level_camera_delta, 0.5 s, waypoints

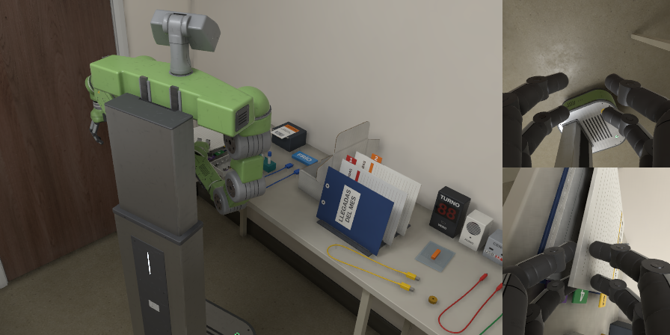R -182 1154 1885, 4 42 91, 13 -90 41, 9, tips 18 -14 147, 18 11 145, -18 11 145, -18 -12 147. L -593 1092 1860, 0 100 0, 86 0 51, 33, tips 18 25 147, 18 -25 147, -18 -25 147, -18 25 147. Base. Camera 1198, 1 55 83, 100 -2 0

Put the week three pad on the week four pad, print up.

R495498461490498501499t500501499i500501500m500499501r500500500 L500500500500500500501t500500500i500500500m500500500r500500500 B500500500
